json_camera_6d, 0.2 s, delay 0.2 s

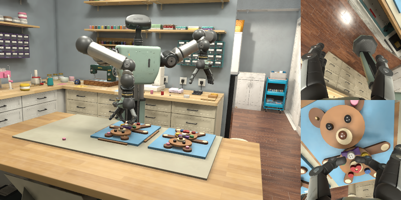R -129 126 1374, -4 98 19, -80 -14 58, 18, tips 0 -19 129, 23 103 129, 0 17 131, -23 100 131. L 334 -121 1671, -4 98 20, -95 2 -31, 126, tips 0 76 145, 23 -74 147, 0 -74 147, -23 -74 147. Base. Camera 1324, 4 -98 -19
{"right": {"position": [-0.129, 0.126, 1.374], "rotation": [-0.600, 0.134, -0.788, -0.799, -0.145, 0.584], "gripper": 0.018, "thumb": [0.000, -0.019, 0.129], "index": [0.023, 0.103, 0.129], "middle": [0.000, 0.017, 0.131], "ring": [-0.023, 0.100, 0.131]}, "left": {"position": [0.334, -0.121, 1.671], "rotation": [0.312, 0.198, -0.929, -0.949, 0.023, -0.314], "gripper": 0.126, "thumb": [0.000, 0.076, 0.145], "index": [0.023, -0.074, 0.147], "middle": [0.000, -0.074, 0.147], "ring": [-0.023, -0.074, 0.147]}, "base": [0.000, 0.000, 0.000]}

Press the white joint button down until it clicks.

{"right": {"position": [-0.129, 0.128, 1.375], "rotation": [-0.601, 0.134, -0.788, -0.799, -0.145, 0.584], "gripper": 0.006, "thumb": [0.000, -0.014, 0.129], "index": [0.023, 0.102, 0.130], "middle": [0.000, 0.009, 0.131], "ring": [-0.023, 0.103, 0.129]}, "left": {"position": [0.334, -0.121, 1.671], "rotation": [0.312, 0.198, -0.929, -0.949, 0.023, -0.314], "gripper": 0.126, "thumb": [0.000, 0.076, 0.145], "index": [0.023, -0.074, 0.147], "middle": [0.000, -0.074, 0.147], "ring": [-0.023, -0.074, 0.147]}, "base": [0.000, 0.000, 0.000]}
